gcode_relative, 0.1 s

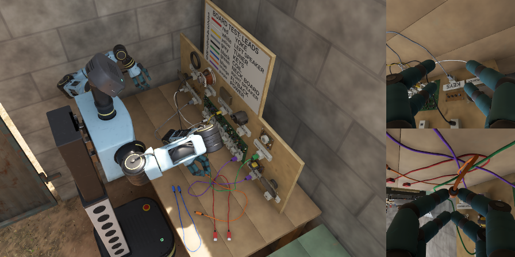R 379 -190 103, 42 -69 -58, 85 52 0, 9, tips 18 -9 131, 19 16 132, -19 7 130, -19 -7 130. L 345 414 197, 41 -24 -88, 50 87 0, 40, tips 18 28 131, 19 -28 131, -19 -28 131, -19 28 131. Base. Camera -53 -878 1318, 31 58 -75, 88 -47 0

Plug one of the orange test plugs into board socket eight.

T1 G91 G1 X7.7 Y4.2 Z-0.1 A-0.1 B-0.1 C4.0 S0.0
T2 G91 G1 X0.0 Y0.0 Z0.0 A0.0 B0.0 C0.0 S40.4
